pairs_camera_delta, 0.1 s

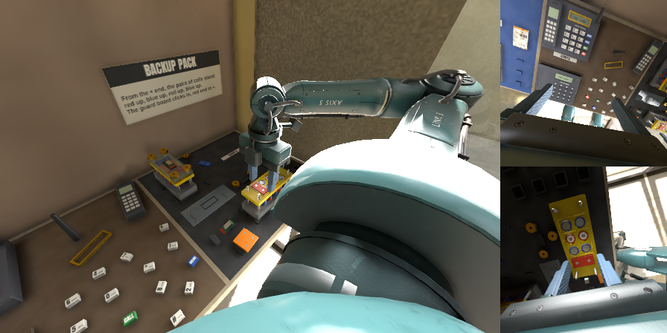R 30 36 487, 0 77 63, 73 43 -53, 49. L -412 59 173, 0 77 63, 60 -51 62, 110. Base. Head -53 39. Camera 438, 0 -77 -64

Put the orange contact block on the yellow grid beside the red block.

R: position x=+1 y=+0 z=-1 rotation rx=+0.1 ry=+0.0 rz=+0.1 | L: position x=+1 y=+0 z=-2 rotation rx=+0.1 ry=-0.1 rz=+0.1 | base forward=-29 left=+3 turn_left=+0.0
